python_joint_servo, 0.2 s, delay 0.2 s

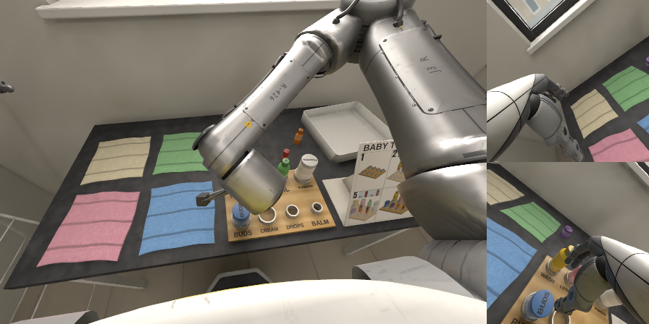R joints 102 31 -90 139 -120 94 -49, 376 -29 193, 1 -1 -100, 100 0 1, 71, tips 12 8 134, 25 95 135, 7 95 135, -11 43 71. L joints 20 86 18 128 85 -94 42, 497 456 427, 0 0 -100, -100 0 0, 104, tips 9 10 133, 25 -112 135, 7 -113 135, -11 -113 131. Torso joints 739. Base. Head -8 52. Camera 129 -7 631, 61 -9 -79, -14 -99 0
right.servo_j([1.772, 0.546, -1.572, 2.429, -2.093, 1.636, -0.850])
right.gripper.move(0.071)
right.move_thumb(0.012, 0.008, 0.134)
right.move_index(0.025, 0.095, 0.135)
right.move_middle(0.007, 0.095, 0.135)
right.move_ring(-0.011, 0.043, 0.071)
left.servo_j([0.351, 1.503, 0.313, 2.229, 1.484, -1.641, 0.726])
left.gripper.move(0.104)
left.move_thumb(0.009, 0.010, 0.133)
left.move_index(0.025, -0.112, 0.135)
left.move_middle(0.007, -0.113, 0.135)
left.move_ring(-0.011, -0.113, 0.131)
torso.move(0.739)
base.move(0.000, 0.000, 0.000)
head.move(-0.138, 0.908)

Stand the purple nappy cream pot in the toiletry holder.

right.servo_j([1.790, 0.679, -1.567, 2.267, -2.069, 1.485, -1.102])
right.gripper.move(0.073)
right.move_thumb(0.012, 0.006, 0.134)
right.move_index(0.025, 0.096, 0.135)
right.move_ring(-0.011, 0.044, 0.071)
left.servo_j([0.351, 1.503, 0.313, 2.228, 1.484, -1.641, 0.725])
